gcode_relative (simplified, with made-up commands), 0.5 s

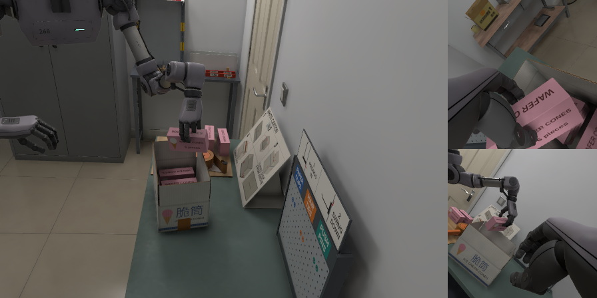R 561 -153 1232, 5 49 -87, 10 86 50, 22, tips 15 28 125, 22 65 125, 5 66 125, -12 66 122, -32 67 109. L 531 312 1149, -5 15 -99, -78 61 13, 43, tips 15 -18 124, 23 -75 125, 5 -75 125, -12 -42 58, -28 -40 52. Base. Camera 1532 -180 1803, -71 46 -53, 50 86 8

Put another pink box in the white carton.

T1 G91 G1 X0.0 Y0.0 Z0.0 A0.0 B0.0 C0.0 S22.7
T2 G91 G1 X87.8 Y-49.6 Z-1.3 A-12.4 B-8.1 C22.1 S28.2
